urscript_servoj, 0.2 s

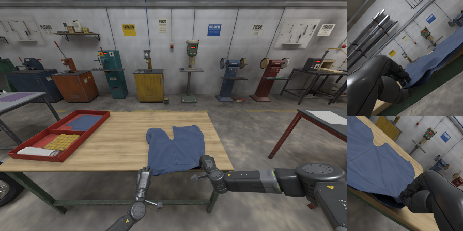R joints 67 41 -114 98 -12 -56 112, 526 -181 846, 41 0 -91, 91 5 41, 0, tips 10 50 122, 22 48 125, 2 54 128, -13 47 122, -28 49 109. L joints 7 22 -45 80 -92 -39 116, 505 143 805, 79 0 -61, -61 8 -79, 10, tips 15 -32 125, 22 -57 126, 4 -57 126, -12 -56 122, -28 -58 109. Torso joints 383. Base. Camera 81 -2 1497, 84 -1 -54, -1 -100 0
servoj([1.1765, 0.7181, -1.9847, 1.7126, -0.2091, -0.9825, 1.9547]) # right
rq_move(255) # right
set_thumb([0.010, 0.050, 0.122]) # right
set_index([0.022, 0.048, 0.125]) # right
set_middle([0.002, 0.054, 0.128]) # right
set_ring([-0.013, 0.047, 0.122]) # right
set_little([-0.028, 0.049, 0.109]) # right
servoj([0.1233, 0.3846, -0.7797, 1.4041, -1.6036, -0.6757, 2.0297]) # left
rq_move(228) # left
set_thumb([0.015, -0.032, 0.125]) # left
set_index([0.022, -0.057, 0.126]) # left
set_middle([0.004, -0.057, 0.126]) # left
set_ring([-0.012, -0.056, 0.122]) # left
set_little([-0.028, -0.058, 0.109]) # left
set_torso([0.383])
set_base([0.000, 0.000, 0.0000])

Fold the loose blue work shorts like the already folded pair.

servoj([1.1772, 0.7181, -1.9847, 1.7129, -0.2072, -0.9821, 1.9539]) # right
set_thumb([0.021, 0.084, 0.100]) # right
set_index([0.018, 0.025, 0.113]) # right
set_middle([0.005, 0.035, 0.118]) # right
set_ring([-0.013, 0.048, 0.122]) # right
servoj([0.1180, 0.3872, -0.7767, 1.4124, -1.5971, -0.6738, 2.0217]) # left
rq_move(255) # left
set_thumb([0.015, -0.039, 0.124]) # left
set_index([0.021, -0.049, 0.125]) # left
set_middle([0.004, -0.051, 0.125]) # left
set_ring([-0.012, -0.050, 0.122]) # left
set_little([-0.028, -0.053, 0.109]) # left
